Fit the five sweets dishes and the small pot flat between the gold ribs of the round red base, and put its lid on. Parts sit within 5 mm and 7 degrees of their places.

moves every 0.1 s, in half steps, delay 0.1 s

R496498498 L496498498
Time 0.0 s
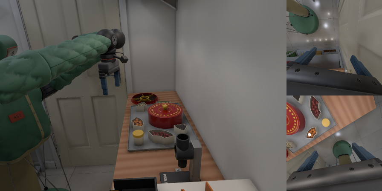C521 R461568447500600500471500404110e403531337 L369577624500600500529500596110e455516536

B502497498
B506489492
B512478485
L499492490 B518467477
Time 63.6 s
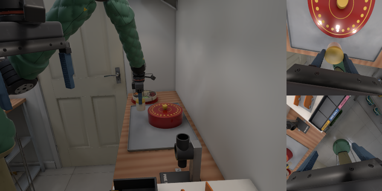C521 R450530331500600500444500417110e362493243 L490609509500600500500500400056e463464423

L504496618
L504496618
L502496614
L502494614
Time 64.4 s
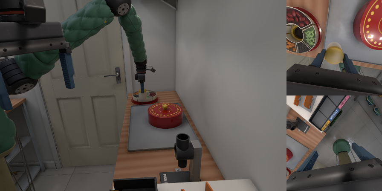C521 R450531331500600500444500417110e361494243 L493609557500600500500500400056e471474459

L504496616
L502496616
L504500614
L504514612
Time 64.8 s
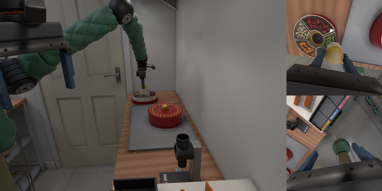C521 R450531331500600500444500417110e361494243 L494609581500600500500500400056e472482477

L502530598
L500534572
L502528542
L499514516
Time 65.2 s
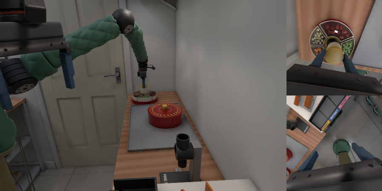C521 R450531332500600500444500417110e361494243 L495616599500600500500500400056e472493493

hold
L498494498
hold
hold
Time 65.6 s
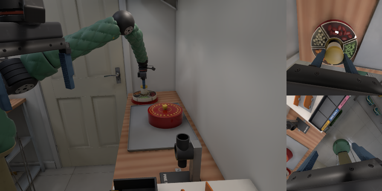C521 R450531331500600500444500417110e361494243 L495617600500600500500500400056e472495496

L498508500
L498518500
L498526498
L498526498
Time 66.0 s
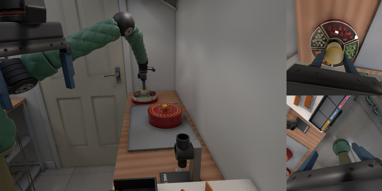C521 R450531331500600500444500417110e361494243 L495620601500600500500500400056e472496497

L498528498
L496528500
L496524500
L498518498
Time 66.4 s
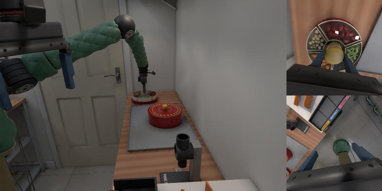C521 R450531331500600500444500417110e361494243 L496627601500600500500500400056e472499499

L498512498
L496508498
hold
hold
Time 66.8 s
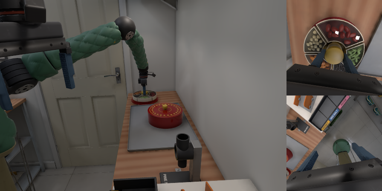C521 R450531331500600500444500417110e361494243 L496630600500600500500500400056e472501500

hold
L498496500500500500511
hold
L498494500
L496492498
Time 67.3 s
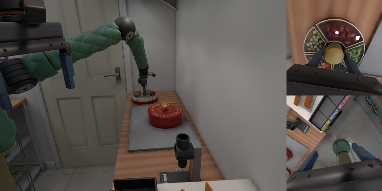C521 R450531331500600500444500417110e361494243 L496630601500600500500500400067e472501500

L496480498
L498466496
L503442486
L509426467
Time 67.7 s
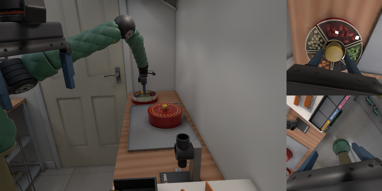C521 R450531331500600500444500417110e361494243 L496626600500600500500500400067e472500499

L519432438
L527454415
L532478403
L534492399
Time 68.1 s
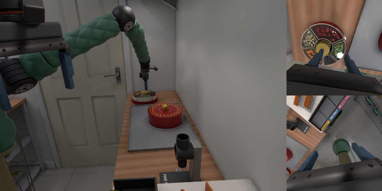C521 R450531331500600500444500417110e361494243 L500615587500600500500500400067e473490487

L533498395
L533498395
L533494395
L533494395
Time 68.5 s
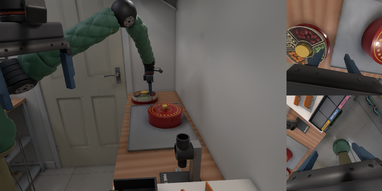C521 R451531331500600500444500417110e361494243 L508615566500600500500500400067e475485470

L535496393
L535496395
L533496395
L533496397
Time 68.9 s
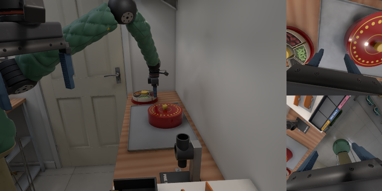C521 R450531331500600500444500417110e361494243 L515614544500600501500501400067e476482453

L533496397
L533496397
L532496399
L530496407
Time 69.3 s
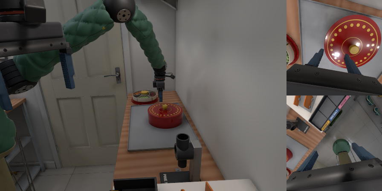C521 R450531331500600500444500417110e361493243 L523615523500600500500500400067e476481437

L522496430
L514498453
L504498480
L499496494
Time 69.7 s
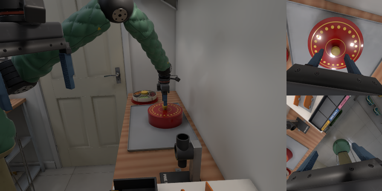C521 R450531331500600500444500417110e362493243 L527615510500600500500500400067e474481425

hold
hold
hold
hold
